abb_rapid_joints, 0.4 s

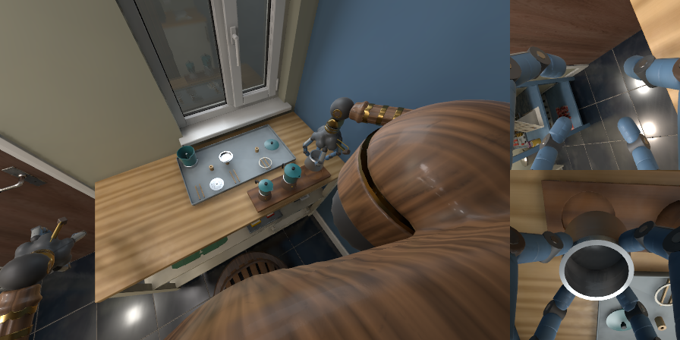R joints 102 88 -110 121 78 -74 -25, 416 -581 167, 1 0 -100, 70 72 1, 75, tips 0 -45 178, 48 0 178, 0 49 178, -46 0 179. L joints -68 -49 71 127 11 -73 120, 560 577 155, 59 40 -70, 28 -92 -29, 90, tips 0 55 179, 54 0 179, 0 -55 179, -54 0 179. Torso joints 465. Base. Head -29 57. Camera 94 -35 856, 48 -26 -83, -48 -88 0
T_ROB_R: MoveAbsJ [101.5,87.6,-109.6,120.5,77.7,-74.1,-24.6], vmax, fine, tool0;
T_ROB_R: g_MoveTo 74.8;
T_ROB_R: Set_thumb [0.0,-45.5,178.0];
T_ROB_R: Set_index [47.7,0.0,178.5];
T_ROB_R: Set_middle [0.2,48.9,178.3];
T_ROB_R: Set_ring [-46.5,-0.1,178.6];
T_ROB_L: MoveAbsJ [-68.0,-49.0,71.1,127.2,11.1,-73.3,119.7], vmax, fine, tool0;
T_ROB_L: g_MoveTo 89.8;
T_ROB_L: Set_thumb [0.0,54.9,178.7];
T_ROB_L: Set_index [54.4,0.0,178.6];
T_ROB_L: Set_middle [0.0,-54.5,178.7];
T_ROB_L: Set_ring [-54.4,0.0,178.6];
Set_torso [464.5];
Set_base [0.0,0.0,0.0];
Set_head [-28.7,56.5];

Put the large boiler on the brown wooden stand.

T_ROB_R: MoveAbsJ [103.0,84.2,-113.9,117.6,73.1,-71.7,-27.1], vmax, fine, tool0;
T_ROB_R: g_MoveTo 59.8;
T_ROB_R: Set_thumb [0.0,-31.9,172.8];
T_ROB_R: Set_index [24.7,-0.2,170.1];
T_ROB_R: Set_middle [0.2,26.9,170.8];
T_ROB_R: Set_ring [-24.5,1.6,171.2];
T_ROB_L: MoveAbsJ [-68.0,-49.0,71.1,127.1,11.1,-73.3,119.7], vmax, fine, tool0;
T_ROB_L: g_MoveTo 89.9;
T_ROB_L: Set_index [54.2,0.0,178.2];
T_ROB_L: Set_middle [0.0,-54.3,179.1];
T_ROB_L: Set_ring [-54.1,0.0,178.2];
